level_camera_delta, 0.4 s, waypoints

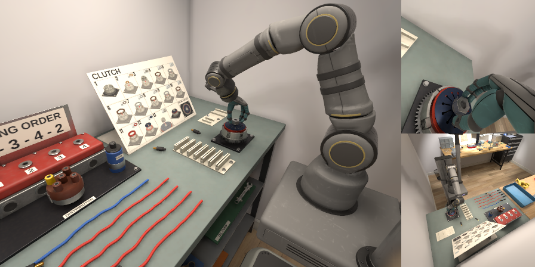R 150 361 716, 0 100 0, 92 0 40, 35, tips 12 15 105, 20 63 105, 6 63 105. Base. Camera 452, 2 51 86, 100 -3 0

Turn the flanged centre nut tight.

R508501517500500500501t500500500i500500500m500500500
